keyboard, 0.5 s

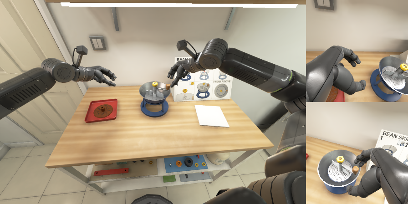R 94 297 479, -45 89 3, 1 -3 100, 60, tips 15 9 124, 24 84 125, 6 84 125, -10 40 66, -21 39 59. L -199 310 491, 69 71 18, 25 0 -97, 44, tips 15 -17 124, 24 -76 125, 7 -76 125, -10 -40 66, -22 -39 60. Base. Head -20 41. Camera 553, 1 68 74, 100 -1 0

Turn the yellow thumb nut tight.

R> d44 f11 s36 k1 e5 j11 L> x1
